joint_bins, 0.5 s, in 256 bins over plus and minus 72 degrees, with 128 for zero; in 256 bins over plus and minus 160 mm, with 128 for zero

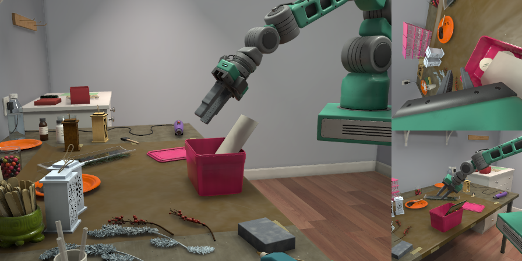R joints -49 -28 77 73 1 15 66, 443 433 951, 46 50 -74, -13 -78 -61, 24. Torso joints 512. Camera 59 1365 1109, 39 -90 -19, -92 -40 -1

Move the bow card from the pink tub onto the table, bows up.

100 155 124 114 161 129 57 55 128
